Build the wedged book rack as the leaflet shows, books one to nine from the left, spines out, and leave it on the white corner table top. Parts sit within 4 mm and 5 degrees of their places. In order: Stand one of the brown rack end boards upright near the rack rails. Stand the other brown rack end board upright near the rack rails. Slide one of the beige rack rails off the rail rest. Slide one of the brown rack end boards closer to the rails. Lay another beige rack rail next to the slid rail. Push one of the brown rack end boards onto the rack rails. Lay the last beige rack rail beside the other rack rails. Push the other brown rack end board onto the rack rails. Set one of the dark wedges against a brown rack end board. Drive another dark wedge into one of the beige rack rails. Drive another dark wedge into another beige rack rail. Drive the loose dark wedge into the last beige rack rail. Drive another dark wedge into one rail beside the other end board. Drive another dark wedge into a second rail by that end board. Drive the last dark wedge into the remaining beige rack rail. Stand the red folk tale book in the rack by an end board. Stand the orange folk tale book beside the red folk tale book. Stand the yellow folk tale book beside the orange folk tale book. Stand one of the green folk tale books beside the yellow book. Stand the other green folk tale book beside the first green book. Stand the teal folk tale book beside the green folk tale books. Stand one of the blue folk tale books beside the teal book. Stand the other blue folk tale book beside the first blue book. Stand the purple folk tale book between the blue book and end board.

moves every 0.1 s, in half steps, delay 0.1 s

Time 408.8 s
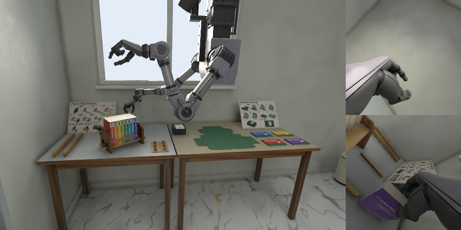C516 R400616667491597521403496476036t515521625i523572625m505572625r489540566l473537560e500551634 L434498463423562483563577494012t515473624i522435625m505457574r489460566l473462559e518561474

R500500500
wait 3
Rt500504500i500497500m500497500
Rt500506500i500496500m500495500
Ri500496500m500495500
Rt500505500i500496500m500495500
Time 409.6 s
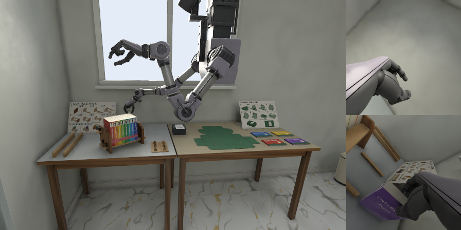C516 R400616667491597521403496476027t515526625i522569625m505568625r489540566l473537560e500551634 L434498463423562483563577494012t515473624i522435626m505457574r489460566l473462559e518561474

Rt500505500i500496500m500495500
Rt501500500i500496500m500500499
Rt500502499i500501500m500499499
Rt501514496i500495498m500493497r500500499l500500499
Rt502526491i499490497m500487496r500500497l500500497
Rt504533487i499484495m500483494
R500494500m500484493r500500497
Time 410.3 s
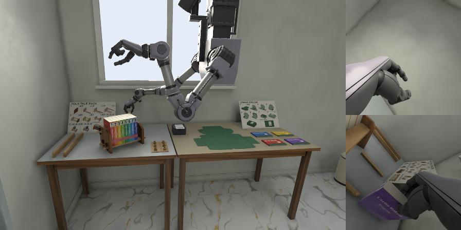C516 R400617667491597521403496476021t514529624i522566625m505566625r489540563l473537557e500551634 L434498463423562483563577494012t515473624i522435625m505457574r489460566l473462559e518561474

R500486500m500484493r500500497l500500498
R504464500500498500500l500500498
R514438496500494500500r500500497l500500498
R531414486500492500500r500501497l500500498
R549400474500488500500
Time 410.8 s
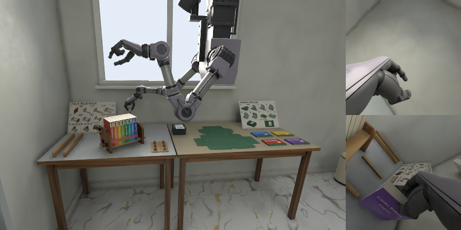C516 R404605665490597521404496473021t515530624i522566625m505566625r489540559l473537555e508556639 L434498463423562483563577494012t515473624i522435626m505457574r489460566l473462559e518561474

R558396460500484500500r500501498l500501498
R559400447499480498500
R556408433497480499500r500501498l500501498
R551416420497480499500
R545430407499480498500
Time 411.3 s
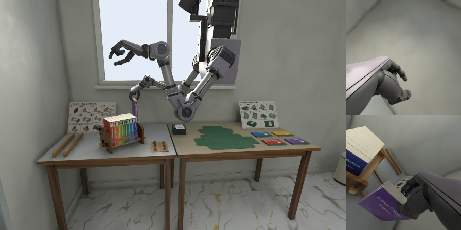C516 R419579649486597519410496457021t515530624i522566625m505566625r488542556l473539552e522562646 L434498463423562483564577494012t515473624i522435626m505457574r489460566l473462559e518561474

R538444395499480498500r500501499l500501499
R532458387498480497500
R525468379499482498500
R516480380499484498500
R510490381499484498500
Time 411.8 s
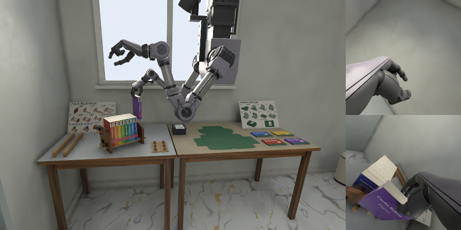C516 R428570618484597517418497442021t515530624i522566625m505566625r488543555l472540551e519569623 L434498463423562483564577494012t515473624i522435625m505457574r489460566l473462559e517561474

R503494401499486498500
R500496428500490500500
R500498461500494500500
R500498484
hold
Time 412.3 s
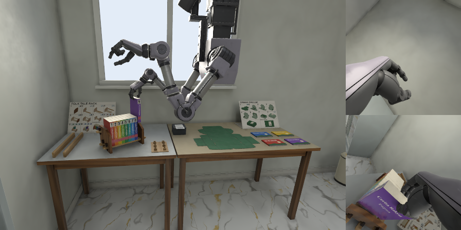C516 R428569602483597515423497436021t515530624i522566625m505566625r488543555l472540551e517569603 L434498463423562483563577494012t515473624i522435626m505457574r489460566l473462559e517561474

hold
hold
R501500502
R501504502498500501500
R501508502498498504500
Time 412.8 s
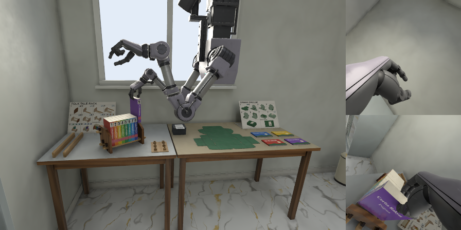C516 R429570602483597515423496436021t515530624i522566625m505566625r488543555l472540551e518570604 L434498463423562483563577494012t515473624i522435626m505457574r489460566l473462559e518561474

R499508503
R499508503
R501510502498500501500
R501510502
R501508502
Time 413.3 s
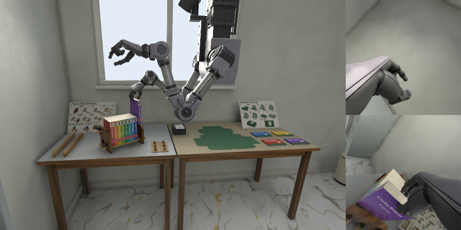C516 R429573602481597513424494435021t515530624i522566625m505566625r488543555l472540551e520571606 L434498463423562483564577494012t515473624i522435625m505457574r489460566l473462559e518561474

R498508501
R498508501
R500498500
hold
R500498500
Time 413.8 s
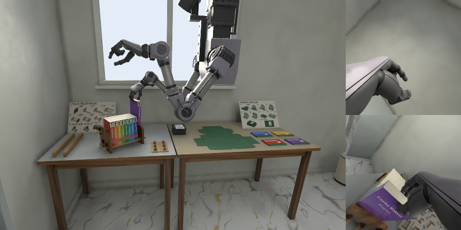C516 R429574602481597513424494435021t515530624i522566625m505566625r488543555l472540551e521571606 L434498463423562483563577494012t515473624i522435625m505457574r489460566l473462559e518561474

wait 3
R500492500
R500486500
R498482501
R498484501
R500490500
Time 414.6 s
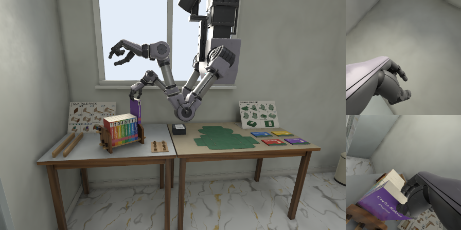C516 R428571602481597513424494435021t515530624i522566625m505566625r488543555l472540551e519571606 L434498463423562483563577494012t515473624i522435625m505457574r489460566l473462559e517561474

R499494498
hold
hold
hold
Rt503530488l500501500
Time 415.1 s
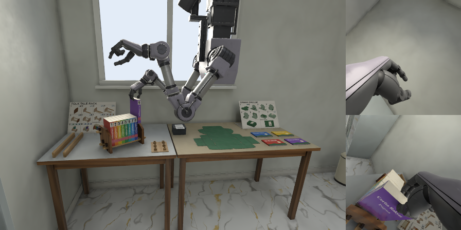C516 R428571602481597513424494435021t515530624i522566625m505566625r488543555l472540551e519570605 L434498463423562483563577494012t515473624i522435625m505457574r489460566l473462559e518561474

R500502500
R498508501501500502500
R498510501499498503500
R500508500
R500508500
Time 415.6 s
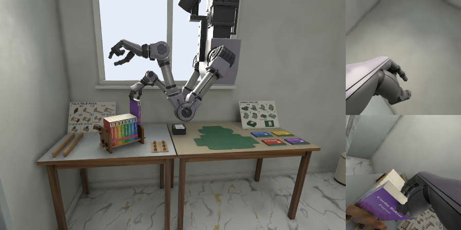C516 R428573602480597513425493435021t514530624i522566625m505566625r488543555l472540551e521571606 L434498463423562483564577494012t515473624i522435626m505457574r489460566l473462559e518561474

R499508498
R500508500
R500508500
hold
hold
